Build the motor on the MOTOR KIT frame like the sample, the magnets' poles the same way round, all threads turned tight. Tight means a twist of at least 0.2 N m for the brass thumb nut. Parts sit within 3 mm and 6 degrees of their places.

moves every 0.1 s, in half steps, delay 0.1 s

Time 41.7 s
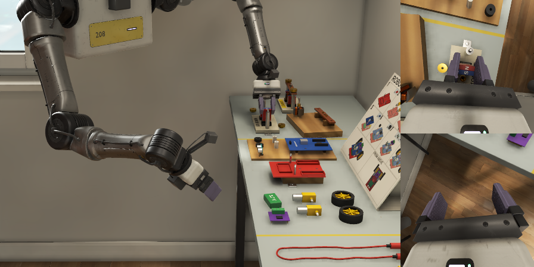C521 R501666597550574545562505422094e412639624 L556669757502577436400500497030e532566827

L500524498
L500520500
L500514500
hold
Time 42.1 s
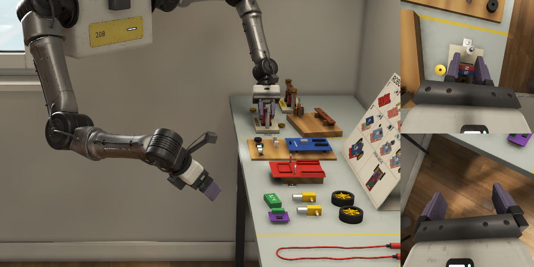C521 R501666597550574544562505422094e412639624 L556673757501576435400500498030e531571827

hold
hold
L500504500500500500510
hold
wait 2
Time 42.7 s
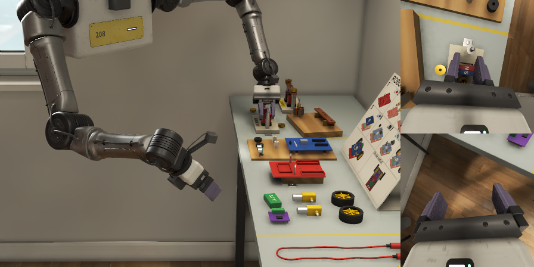C521 R501666597550574545562505422094e412639624 L556673757501576436400500498030e531571827

hold
hold
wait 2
L500490502
L501476506
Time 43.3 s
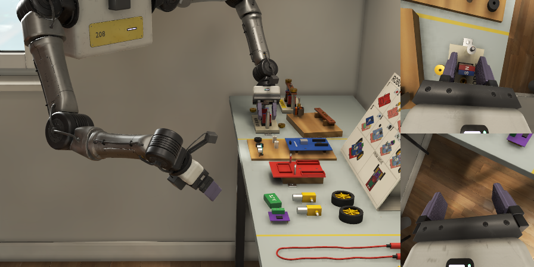C521 R501666597550574545562505422094e412639624 L556674757501576436400500498040e531572827

L502456510
L502442512500496500500
L507448513502488500500
L513464514502480502493
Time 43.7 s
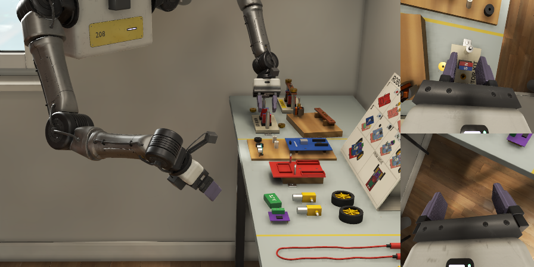C521 R501666597550574545562505422094e412639624 L556667759502576436400500497040e532562826

L519482512502472502500
L523492513504466501500
L523496513504464501500
L523496512504464501500
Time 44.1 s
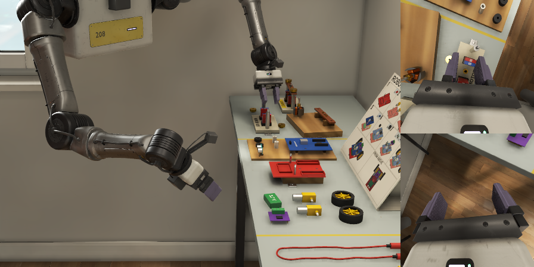C521 R501666597550574545562505422094e412639624 L559661761512578438402500481035e530556828

L523498512504464501500
L521498512504464501500
L523496512504464501500
L525496511502464502500
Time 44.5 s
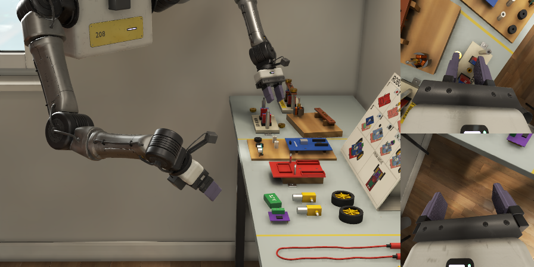C521 R501666597550574545562505422094e412639624 L564660764526580446410499455033e526559832

L523496513502464502500
L523496513504462501500
L522496516505462503500
L523496513503464503500
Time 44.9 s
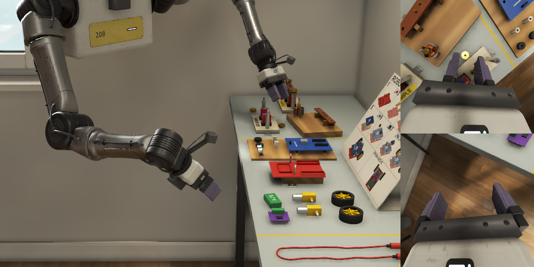C521 R501666597550574545562505422094e412639624 L569659767538581456426500433033e524560834

L523496513503464503500
L521496514503462503500
L521496514503462503500
L522496516503464503500
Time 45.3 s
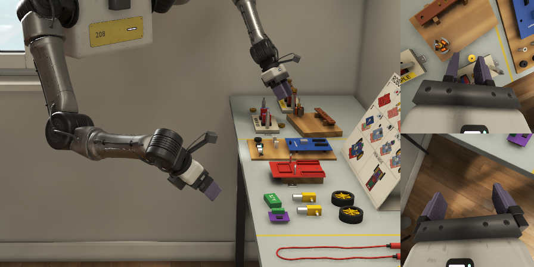C521 R501666597550574544562505422094e412639624 L574658771547584472450500414033e524561833

L522496516503464503500
L520496516501462504500
L519496514501462504500
L519496514501464504500
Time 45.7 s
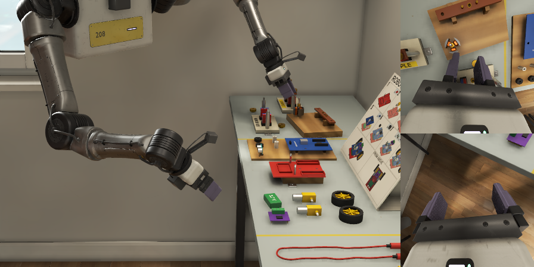C521 R501666597550574544562505422094e412639624 L579658774550585487475500403033e526563832

L519496514501464504500
L519496514501464504500
L519496514501464504500
L517498513501466504500
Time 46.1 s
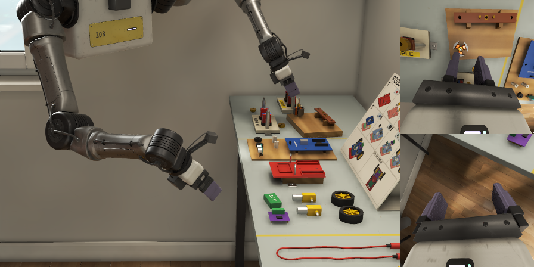C521 R501666597550574544562505422094e412639624 L582657777550587499498499400033e527564831

L515498511500470502500
L512498510500476502500
L509498506500484502500
L505498503500490502500
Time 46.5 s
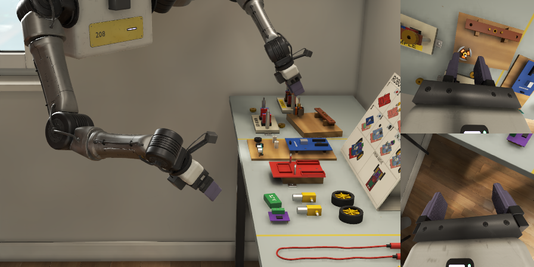C521 R501666597550574544562505422094e412639624 L585656780547588510522500402033e529566829

L502500502
L500500500500498500500
L500500500
hold
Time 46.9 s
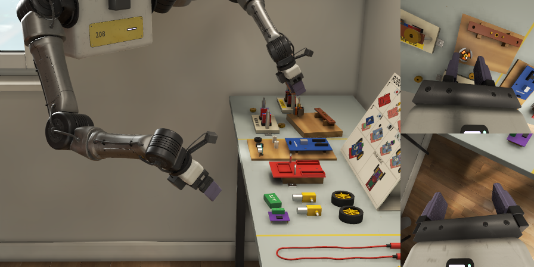C521 R501666597550574545562505422094e412639624 L586656780545588514528500404033e529567829

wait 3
L502508502
L504516501
L507530503
L511540504
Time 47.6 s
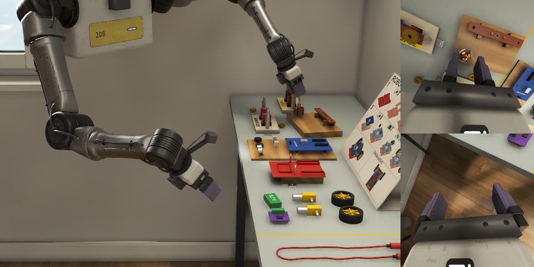C521 R501666597550574545562505422094e412639624 L587658781545588514528500404033e530568828

L511542504
L511538502
L509528502
L504516501
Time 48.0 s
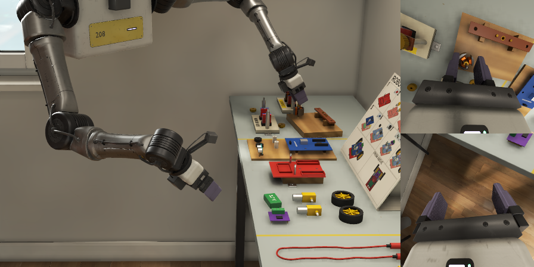C521 R501666597550574544562505422094e412639624 L589666781545588513528500404033e533572826

L502506502
hold
L500500500
L500500498498498500468
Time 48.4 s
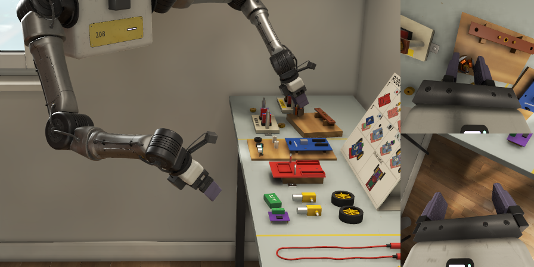C521 R501666597550574544562505422094e412639624 L590668782545588513528500404033e533573825

L500500500
L500500500500500498500
hold
hold
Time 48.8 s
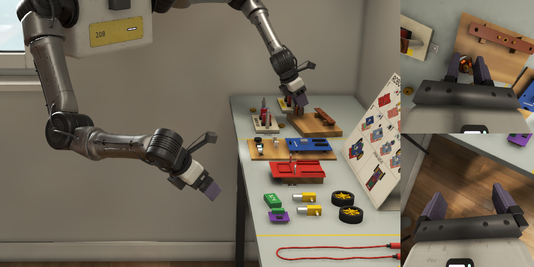C521 R501666597550574545562505422094e412639624 L590668781545588513529499404026e533573825

hold
hold
hold
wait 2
L500490500
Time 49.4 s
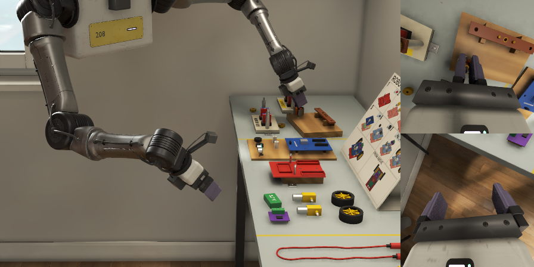C521 R501666597550574545562505422094e412639624 L590668781545588513529499404011e533573825

L500476500
L500454500
L496442499500502500500
L478446492500510500500
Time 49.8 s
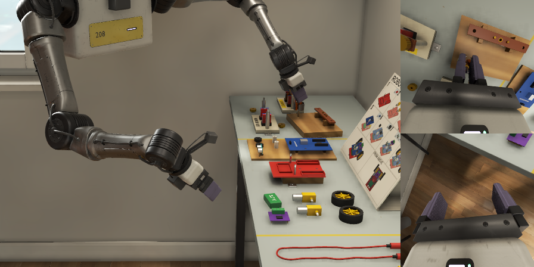C521 R501666597550574545562505422094e412639624 L590662781545588513529499404011e532571826

L458460484500520500500
L436478477500528500500
L424490471500534500500
L420496468500536502500
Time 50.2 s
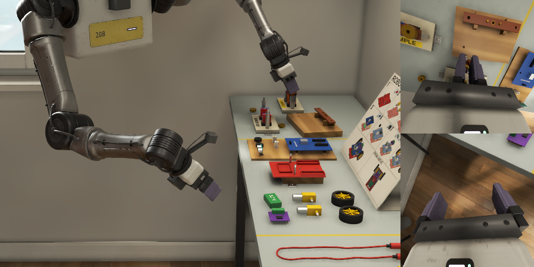C521 R501666597550574545562505422094e412639624 L579654777547588506513500401011e527564831

L420498468500536502500
L424502471500534500500
L433508475500530500500
L455520483498520500500
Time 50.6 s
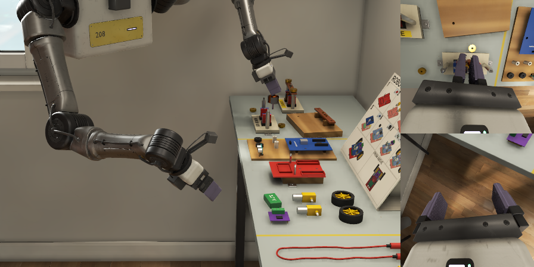C521 R501666597550574545562505422094e412639624 L563655771547588494488500401011e525561833

L475528489498512500500
L491528496
L498518500
L500510502
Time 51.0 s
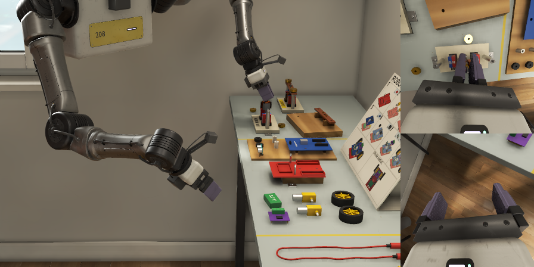C521 R501666597550574544562505422094e412639624 L558660769546588490480499402011e526563832

hold
hold
L500498500
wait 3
L500492500
L500488500500500498500
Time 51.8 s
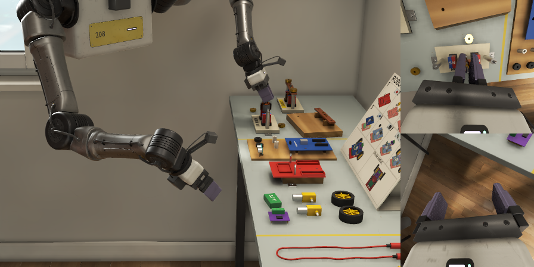C521 R501666597550574545562505422094e412639624 L558661769546588490480499402011e527564832

L502494500500500492500
L502504500499502486500
L500510498498502488500
L500510500498500492500
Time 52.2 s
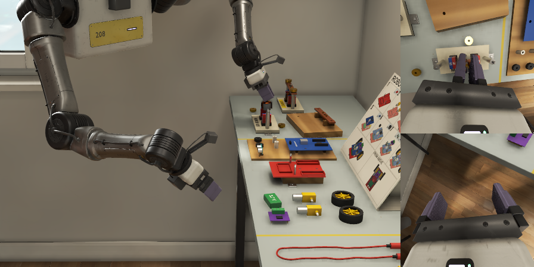C521 R501666597550574545562505422094e412639624 L559660769551585490479500402011e527564832

L502504502499500496500
hold
hold
hold
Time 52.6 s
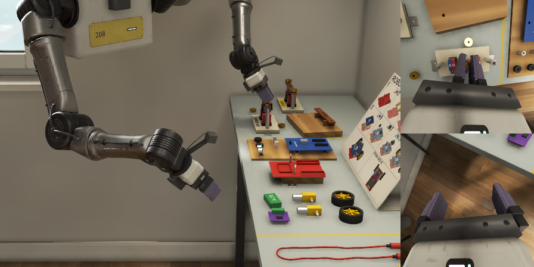C521 R501666597550574545562505422094e412639624 L559661769554584489479500402011e527565831

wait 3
L498504500501500504500
L498508498502500508500
L498514498502502510500
L498520500502502510500
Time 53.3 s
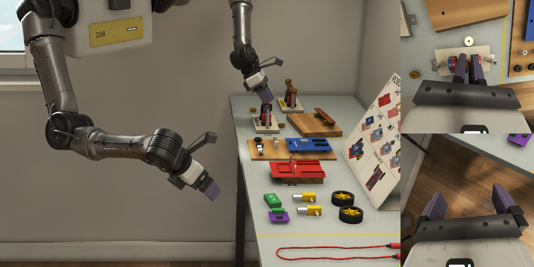C521 R501666597550574545562505422094e412639624 L558662769551585489479500402011e527565831

L500526502
L498536502
L494540501
L492544500
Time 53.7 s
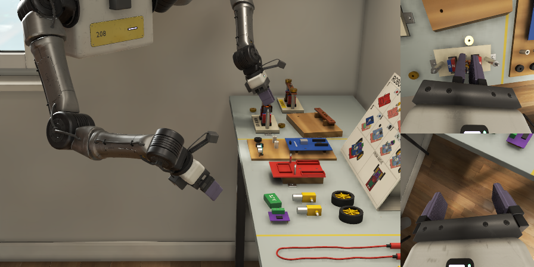C521 R502666598550574545562505422094e412639624 L559663769548587489478500402012e528566830

L492546500
L491502496500500500500
R491500496
L501500496
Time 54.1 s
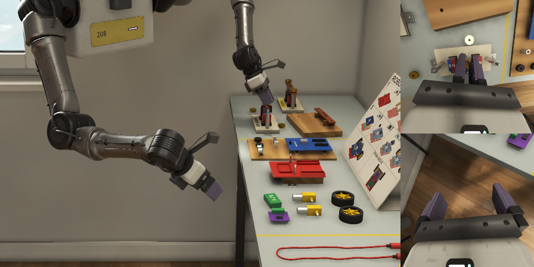C521 R502667598550574545562505422094e412639624 L558664769548587489478500402011e528566831

hold
hold
L500496498
L500492498
